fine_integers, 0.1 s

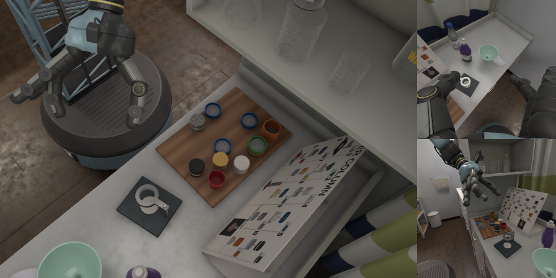R 597 -323 351, 40 -64 -66, -79 -61 12, 107, tips 0 -70 176, 30 123 159, 0 60 178, -30 123 159. Camera 968 -471 909, -28 39 -87, 74 67 6
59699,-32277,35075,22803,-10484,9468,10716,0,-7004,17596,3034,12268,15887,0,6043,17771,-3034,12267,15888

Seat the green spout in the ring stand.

60157,-30972,31021,24011,-8759,8773,8905,0,-6104,17596,3034,12427,15695,0,4843,17771,-3034,12427,15695
